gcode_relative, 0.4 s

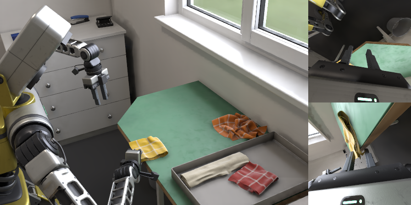R 401 -61 5, 53 76 -38, -22 -31 -93, 30. L 362 222 132, 7 -12 -99, 82 57 -1, 41. Base. Camera 24 -1078 875, 35 79 -50, 90 -43 -5

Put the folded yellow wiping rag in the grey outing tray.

T1 G91 G1 X-4.0 Y-1.8 Z3.8 A0.5 B-0.1 C0.1 S23.7
